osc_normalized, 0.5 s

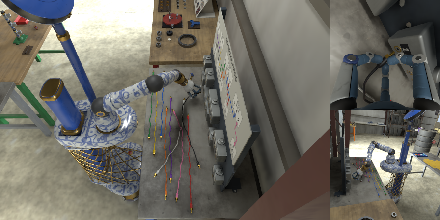R 641 307 68, 64 0 -77, 40 -86 33, 12, tips 0 -15 132, 12 8 129, -11 7 133. Base. Camera 475 -745 1305, -4 59 -81, 100 3 -3

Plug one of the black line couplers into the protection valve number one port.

[0.058, 0.002, 0.008, 0.007, -0.043, -0.050, 1.00, 0.000, 0.000, 0.000, 0.000, 0.000, 0.000, 0.000, 0.000, 0.000, 0.000, 0.000, 0.000]
